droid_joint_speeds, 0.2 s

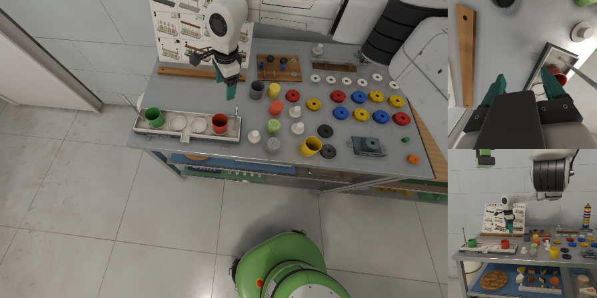R joints 42 78 -97 77 -100 81 -54, 868 0 122, 0 0 -100, -100 -1 0, 76. Torso joints 487. Base. Head -24 69. Camera 493 172 582, 33 -15 -93, -41 -91 0

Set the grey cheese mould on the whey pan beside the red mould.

[0.35, 0.04, -0.05, -0.14, 0.09, -0.06, -0.91, 0.20, 0.000, 0.000, 0.000, 0.00, 0.00, 0.00]
